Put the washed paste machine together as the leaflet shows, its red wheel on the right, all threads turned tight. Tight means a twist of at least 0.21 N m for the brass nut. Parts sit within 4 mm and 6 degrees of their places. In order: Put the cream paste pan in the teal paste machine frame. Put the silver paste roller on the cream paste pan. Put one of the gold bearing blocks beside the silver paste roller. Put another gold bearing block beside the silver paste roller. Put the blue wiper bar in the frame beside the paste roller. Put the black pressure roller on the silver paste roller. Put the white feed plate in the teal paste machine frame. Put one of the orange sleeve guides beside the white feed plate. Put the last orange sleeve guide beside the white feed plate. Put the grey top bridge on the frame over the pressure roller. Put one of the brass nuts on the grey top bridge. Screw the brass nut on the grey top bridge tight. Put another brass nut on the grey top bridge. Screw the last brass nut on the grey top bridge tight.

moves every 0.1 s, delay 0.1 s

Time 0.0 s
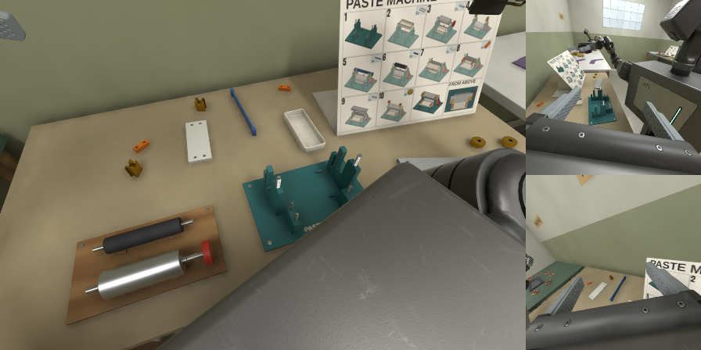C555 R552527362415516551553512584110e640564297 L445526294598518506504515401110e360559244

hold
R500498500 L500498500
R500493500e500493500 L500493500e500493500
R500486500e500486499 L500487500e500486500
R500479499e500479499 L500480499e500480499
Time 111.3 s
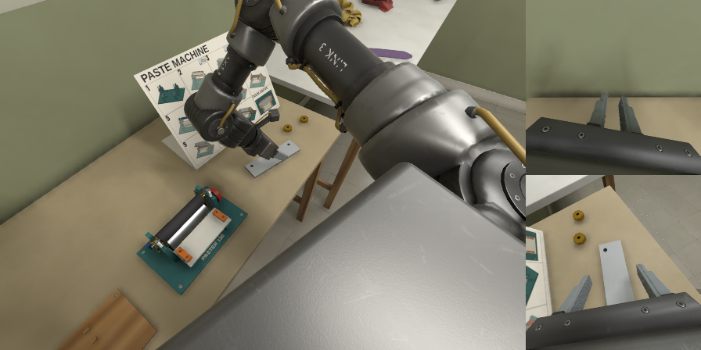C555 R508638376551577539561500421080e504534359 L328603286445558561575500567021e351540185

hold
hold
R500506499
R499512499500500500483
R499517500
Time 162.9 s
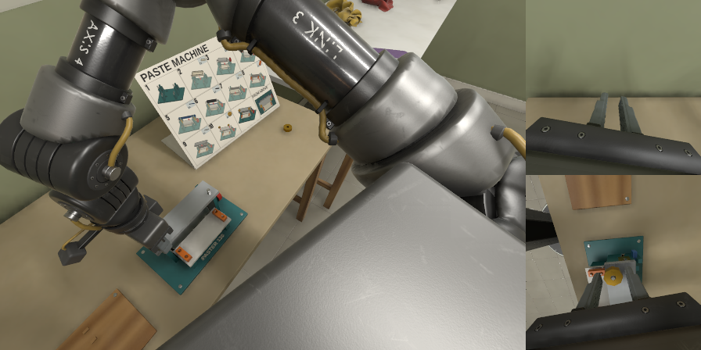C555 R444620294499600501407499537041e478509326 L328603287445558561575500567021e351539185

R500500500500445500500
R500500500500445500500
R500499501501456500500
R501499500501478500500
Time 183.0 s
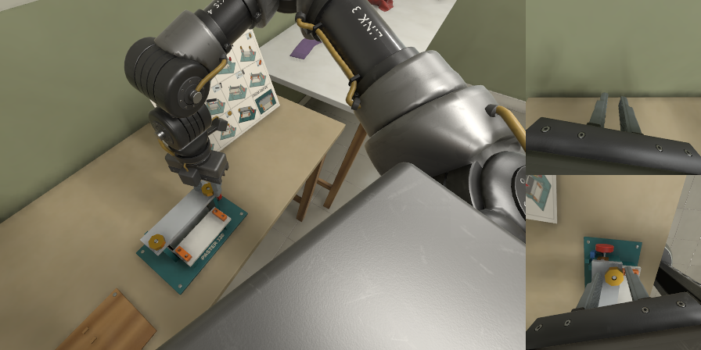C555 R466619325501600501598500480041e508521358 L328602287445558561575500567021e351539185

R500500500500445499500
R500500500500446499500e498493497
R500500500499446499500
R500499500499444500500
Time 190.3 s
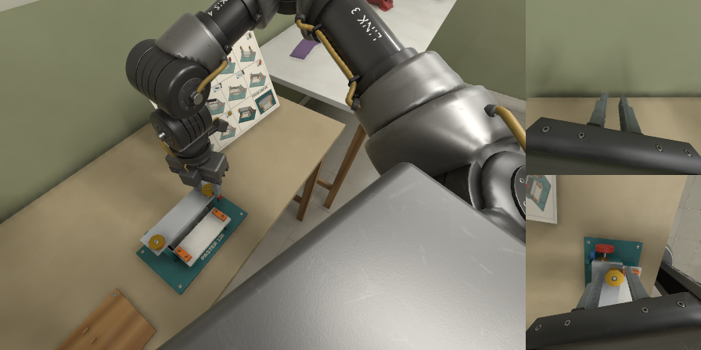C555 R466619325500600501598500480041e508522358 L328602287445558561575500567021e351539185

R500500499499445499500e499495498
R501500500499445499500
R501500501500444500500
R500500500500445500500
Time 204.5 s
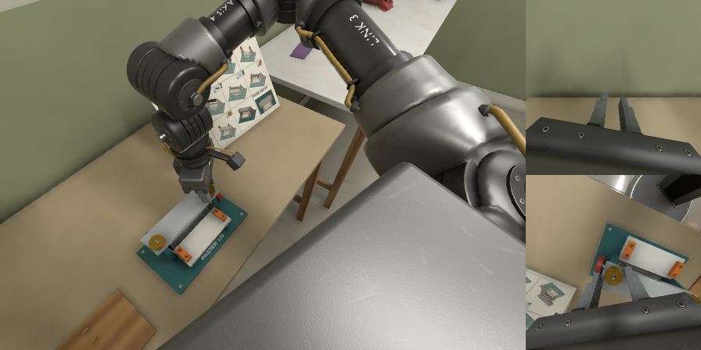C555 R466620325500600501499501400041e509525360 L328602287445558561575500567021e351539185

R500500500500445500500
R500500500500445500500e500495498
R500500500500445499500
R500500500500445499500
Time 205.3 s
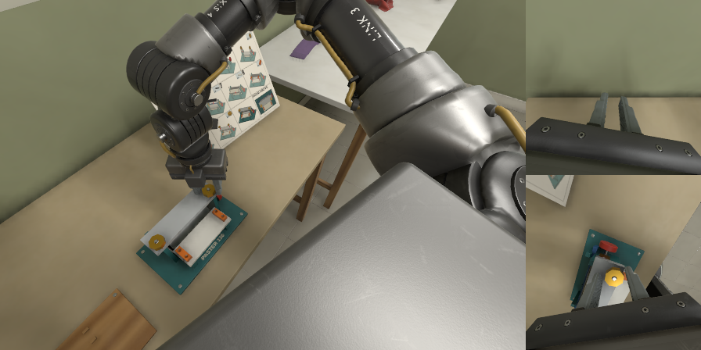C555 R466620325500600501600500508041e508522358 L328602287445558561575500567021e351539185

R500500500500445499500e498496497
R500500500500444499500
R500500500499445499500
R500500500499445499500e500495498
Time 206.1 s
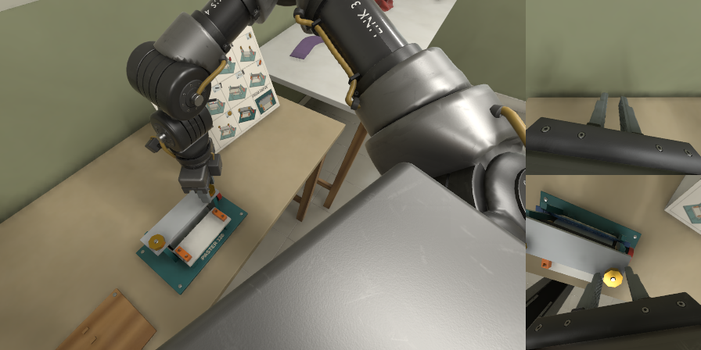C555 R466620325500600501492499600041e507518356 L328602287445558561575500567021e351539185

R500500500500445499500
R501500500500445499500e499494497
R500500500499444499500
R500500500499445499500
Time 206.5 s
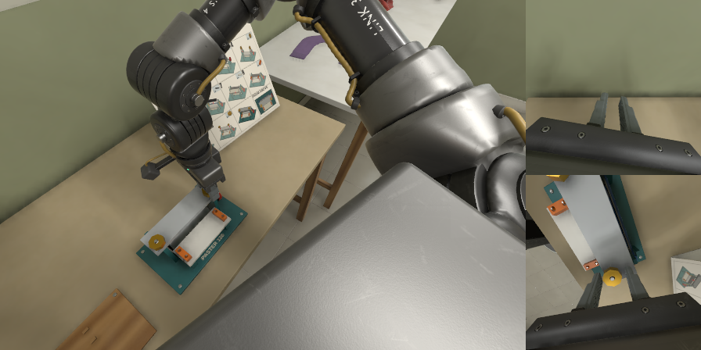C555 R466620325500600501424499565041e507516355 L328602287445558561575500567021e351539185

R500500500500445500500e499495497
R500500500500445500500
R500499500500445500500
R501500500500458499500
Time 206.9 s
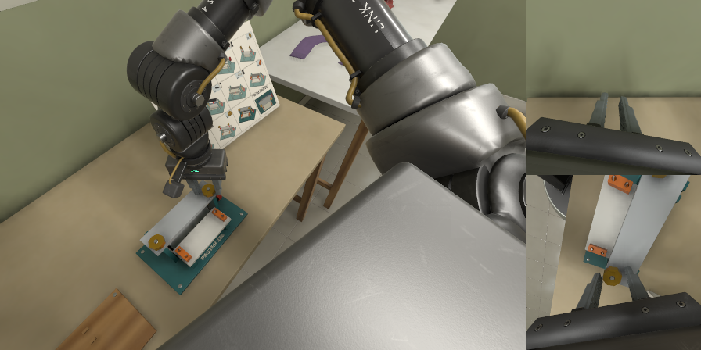C555 R466620325500600501400500492041e506514354 L328602287445558561575500567021e351539185

R501500500500480499500
hold
R500500500500499500460
hold
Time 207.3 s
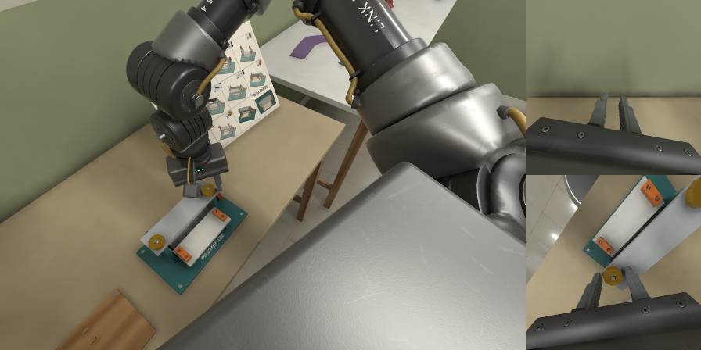C555 R466620325501600501406501465041e506514354 L328602287445558561575500567021e351539185

R500500500
hold
R499500500500501500500
R500500500500515501500e500499500
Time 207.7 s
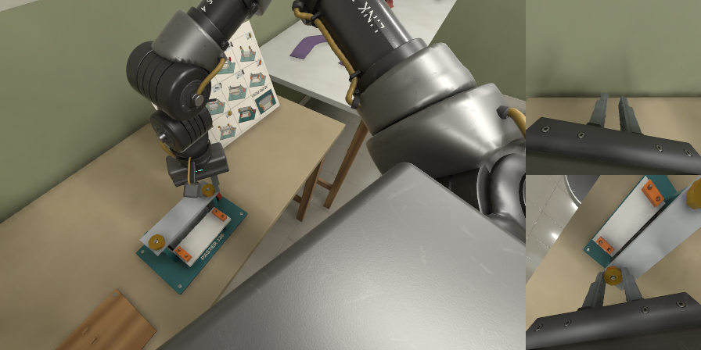C555 R466620325501600501407501464029e506514354 L328602287445558561575500567021e351539185

R500500500500536501500
R499500500500551501500
R499500500500556501500e502505503
R499500500500558501500
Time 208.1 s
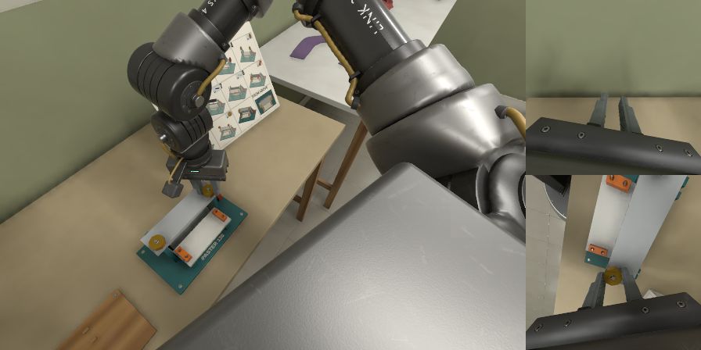C555 R466620325501600501401501515029e506515355 L328602287445558561575500567021e351539185

R499500500500558501500e502503502
R499500500501557502500
R498500500501557502500
R498500500501558502500
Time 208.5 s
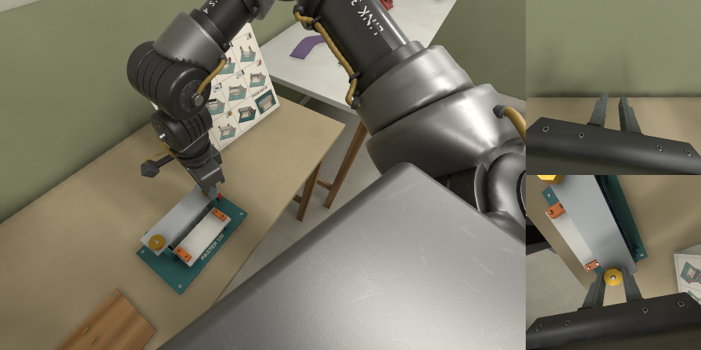C555 R466620325501600501443500582029e507516355 L328602287445558561575500567021e351539185

R498500500501558502500e501503502
R498500501501557501500
R498500501501558501500
R498500501502557501500
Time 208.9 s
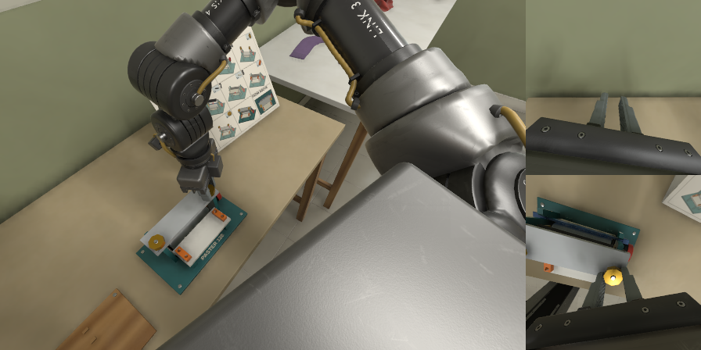C555 R466620325501600500521500598029e507518357 L328602287445557561575500567021e351539185

R498500502502557501500e499502500
R498500502502557501500
R498500502502558501500
R498500502501557501500e499502500
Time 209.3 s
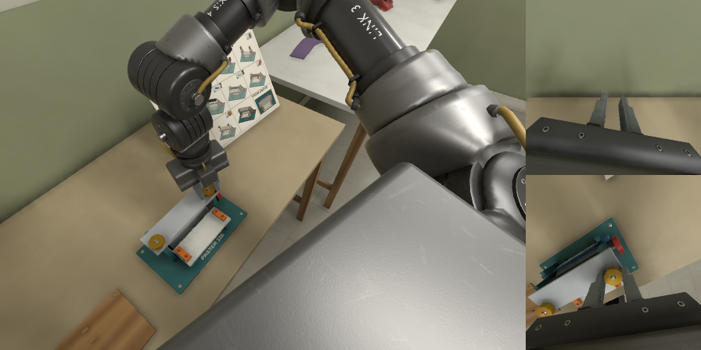C555 R466620325501600500585499553029e508520358 L328602287445557561575500567021e351539186

R499500502501557501500
R499500502501557501500
R499500502501558501500
R499500502501557501500
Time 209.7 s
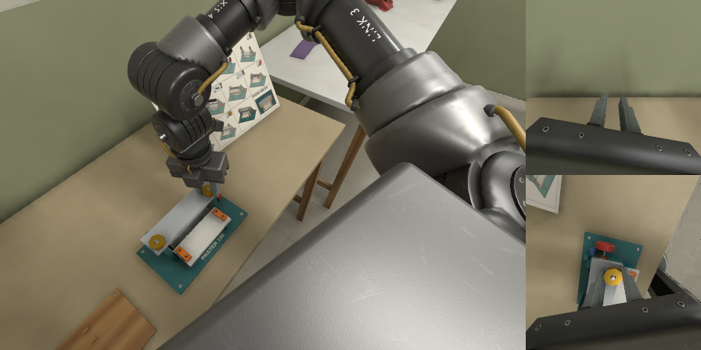C555 R466620325501600500597499475029e508522359 L328602287445558561575500567021e351539185

R499500502501558501500e500503501
R500500502501558501500
R500500502502557501500
R500500502501556501500e499502499
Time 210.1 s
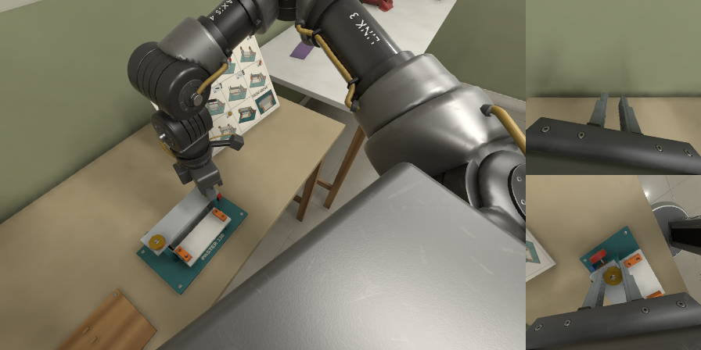C555 R466620325500600500548500412029e508524359 L328602287445558561575500567021e351539185

R500500502501557501500
R500500501501543500500
R500500501501521500500
hold
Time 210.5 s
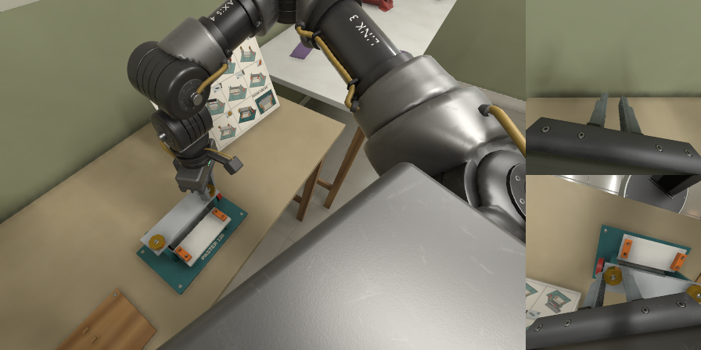C555 R466620325500600500482500402029e509525360 L328602287445558561575500567021e351539185

hold
R500500501501500500512
hold
hold
hold
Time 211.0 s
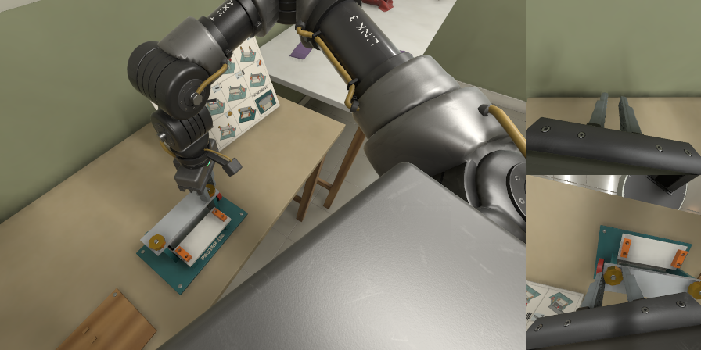C555 R466620325500600500481500402039e509526360 L328602287445558561575500567021e351539185

R500500500501495500500
R501500500500476500500
R501500500500457500500
R500500500500447500500e499496498
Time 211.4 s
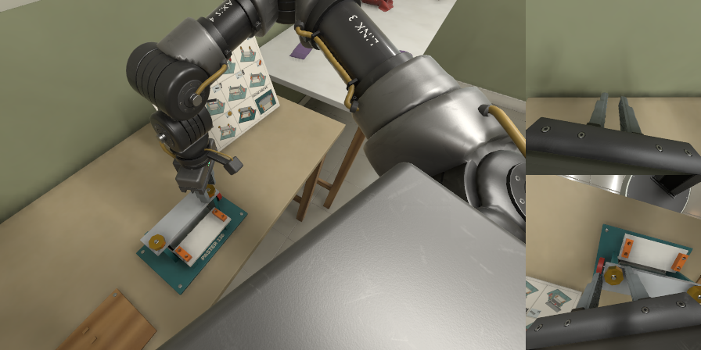C555 R466620325500600501494501400041e508525360 L328602287445558561575500567021e351539185

R500500500500445499500
R500500499500445499500
R500500499500445499500e498494497
R500500500500445500500
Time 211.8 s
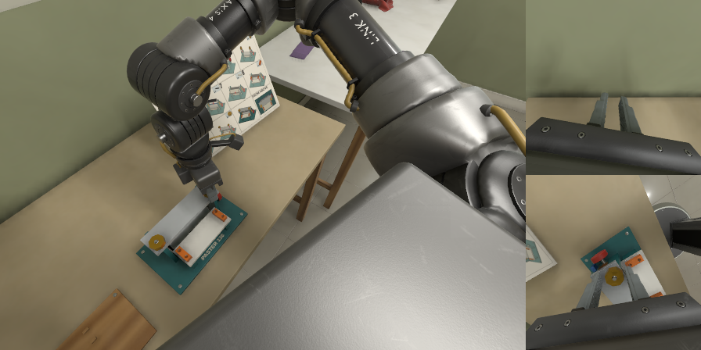C555 R466621325500600501565501424041e508524359 L328602287445558561575500567021e351539185

R500499500500445500500
R501499500500444499500
R501500500500444499500e498495497
R500500500500445499500
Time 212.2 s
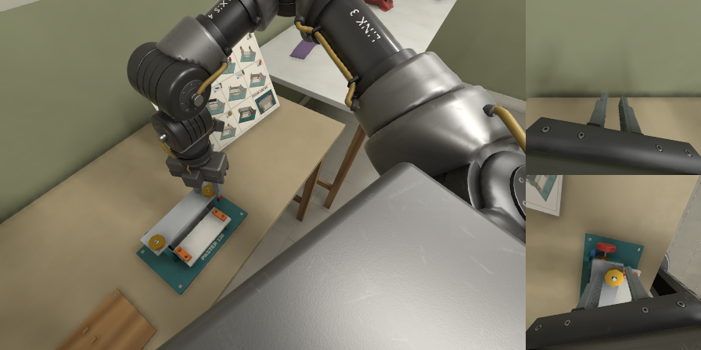C555 R466620325500600501600500492041e508522358 L328602287445558561575500567021e351539185

R500500500500450500500
R500500500500469500500
R500500500500488500500
R500500500
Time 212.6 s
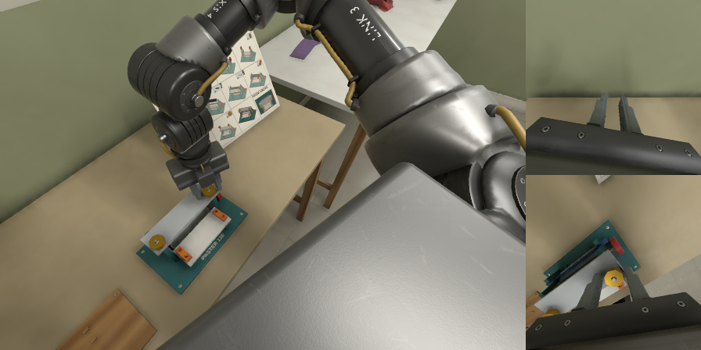C555 R466620325500600501584499554041e508521358 L328602287445558561575500567021e351539185

R500500500500500500460
hold
hold
hold
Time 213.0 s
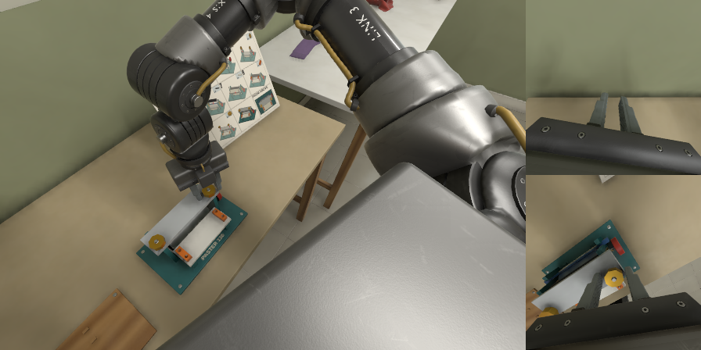C555 R466620325500600501583499556039e507521358 L328602287445558561575500567021e351539185

hold
hold
R500500500500505500500
R500500500500521500500e501500501
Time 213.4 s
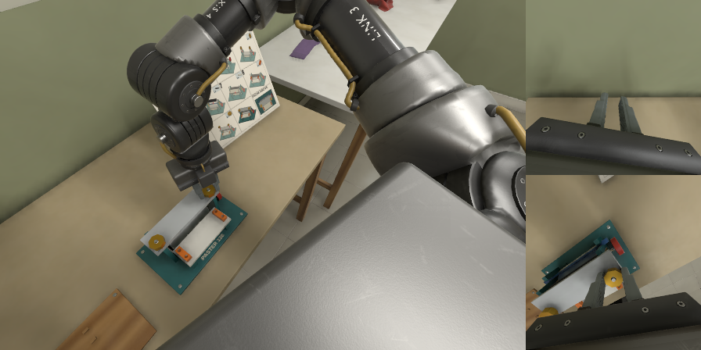C555 R466620325500600501583499556029e507521358 L328602287445558561575500567021e351539185

R500500500500535501500
R500500500500533501500
R500500500500526501500
R499500500500521501500e500499500
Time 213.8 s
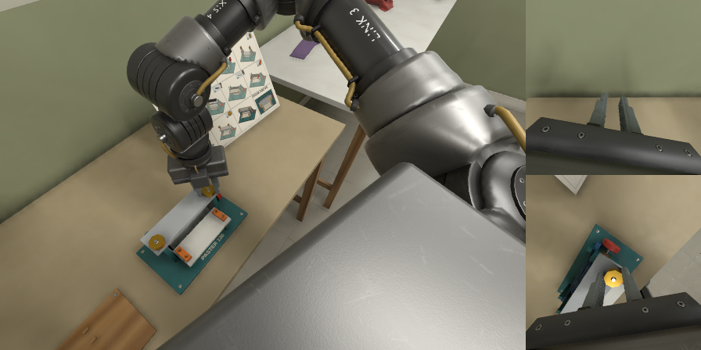C555 R466620325501600501598499522029e508522358 L328602287445558561575500567021e351539185

R499500500500520501500
R499500500500520501500
R499500500500520501500
R499500500500520501500
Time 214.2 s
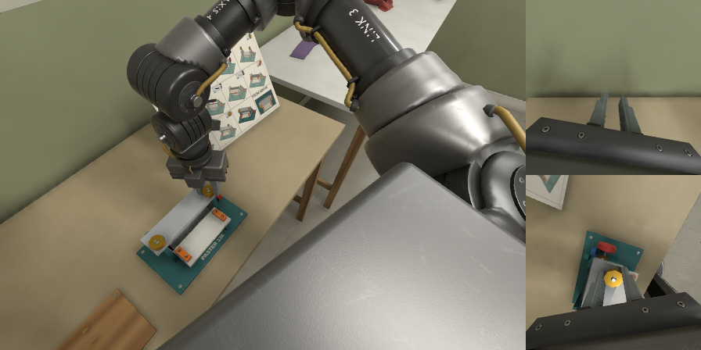C555 R466621325501600501599499489029e507522358 L328602287445558561575500567021e351539185

R499500500500518501500
R499500500500511501500
hold
hold
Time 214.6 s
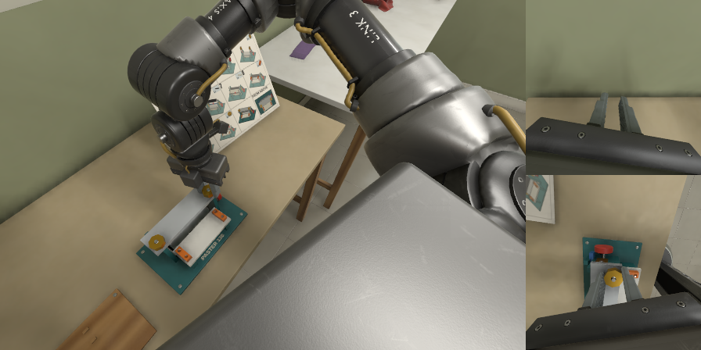C555 R466621325501600501596500471029e508523359 L328602287445558561575500567021e351539185

R499499500500501501511
hold
hold
R500500500
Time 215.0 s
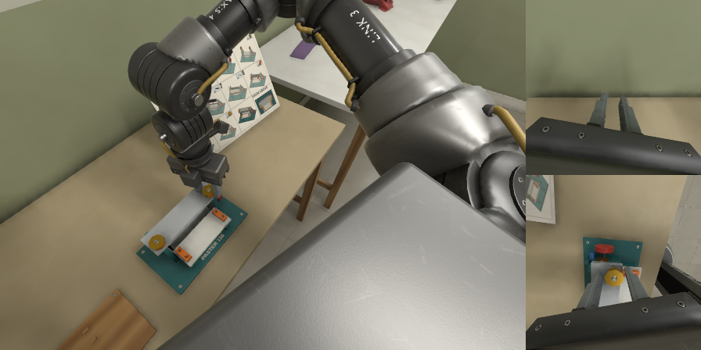C555 R466621325500600501595500470040e508523359 L328602287445558561575500567021e351539185

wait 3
R500499500
R500491500
R501481500
R502472500
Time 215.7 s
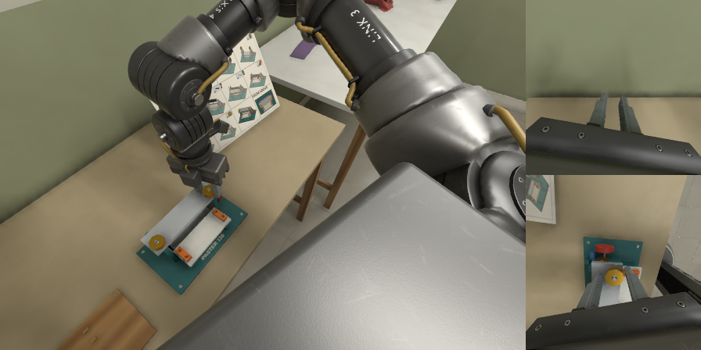C555 R466619325500600501595500470040e509522359 L328603287445558561575500567021e351539185

R506467502e514473494
R516462508
R527460514
R538465519
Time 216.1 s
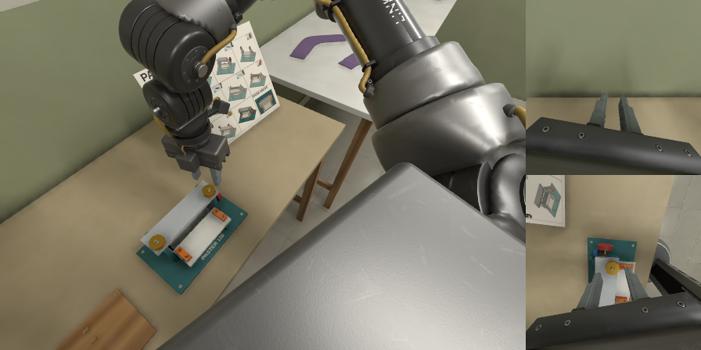C555 R469606327500600501595501470040e516511357 L328602287445558561575500567021e351539185

R545474523499500499500
R548483524
R545489523e555497504
R535495518e543498501
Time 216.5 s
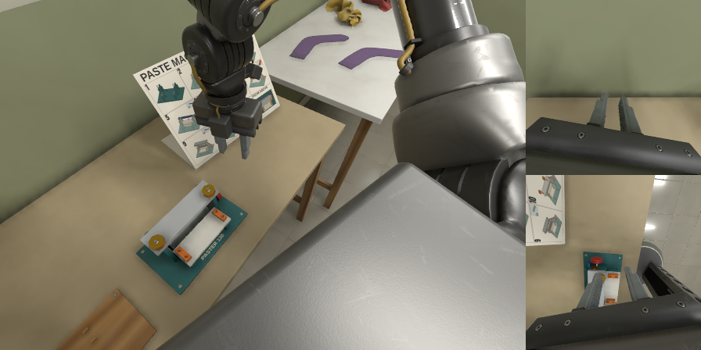C555 R483595334500600500595500470040e539506360 L328602287445557561575500567021e351539185

R526498513e530497498
R513500507e515497498
R504499503
R500500500
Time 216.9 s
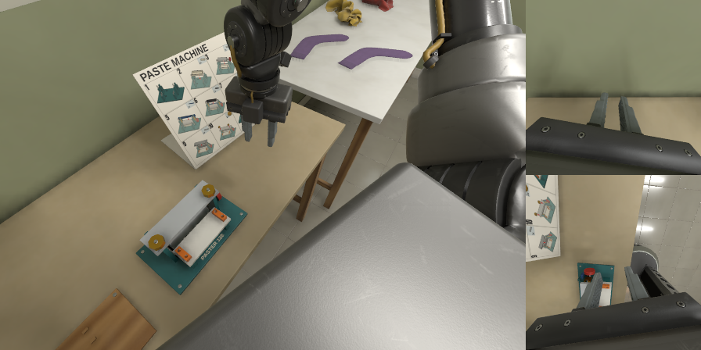C555 R497593341500600500595500470040e552504360 L328602287445557561575500567021e351539185

hold
hold
hold
hold
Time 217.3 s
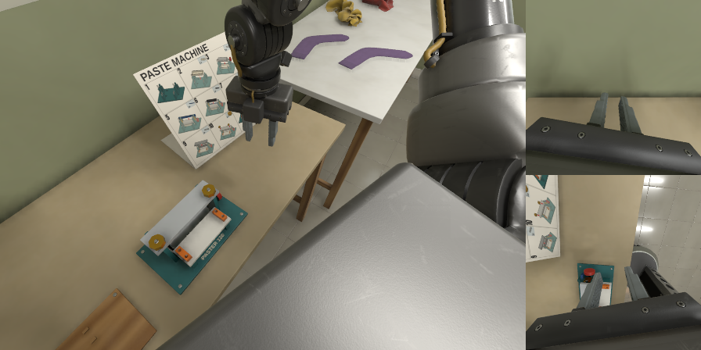C555 R497593341501600500595500470040e553504360 L328602287445558561575500567021e351539185

hold
hold
hold
hold
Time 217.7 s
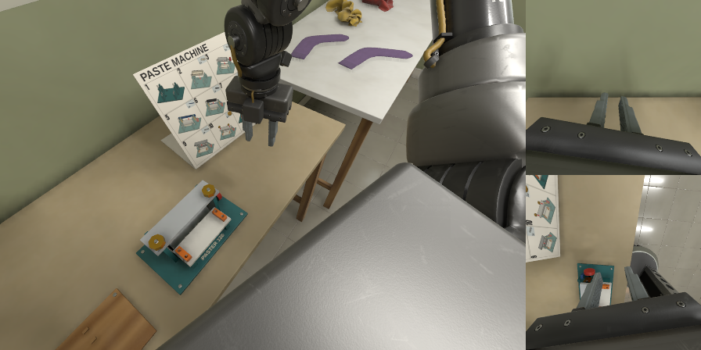C555 R497593341501600500595500470040e552504360 L328602287445558561575500567021e351539185

hold
hold
hold
hold
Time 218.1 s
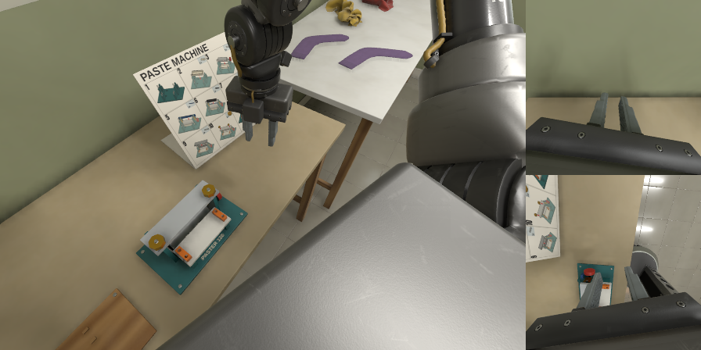C555 R497593341501600500595500470040e552504360 L328602287445558561575500567021e351539185

done
